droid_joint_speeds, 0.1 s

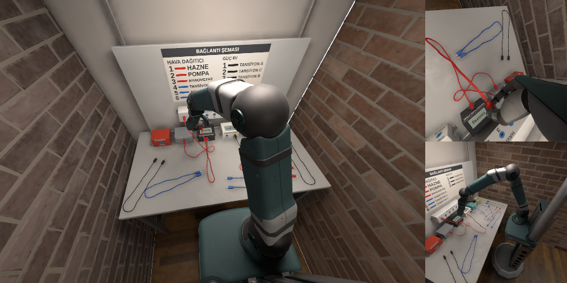R joints -21 22 102 35 -86, 585 163 261, 46 -47 -76, -3 84 -54, 1, tips 16 36 124, 19 59 126, 7 46 62. Torso joints 724. Base. Head -7 50. Camera 17 164 811, 64 -8 -77, -12 -99 0

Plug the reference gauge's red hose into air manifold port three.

[0.10, 0.70, -0.79, 0.18, -0.20, 1.00, 0.000, 0.000, 0.000, 0.000, 0.000, 0.000, 0.000, 0.000, 0.000, 0.000, 0.000, 0.000, 0.00, 0.00, 0.00]
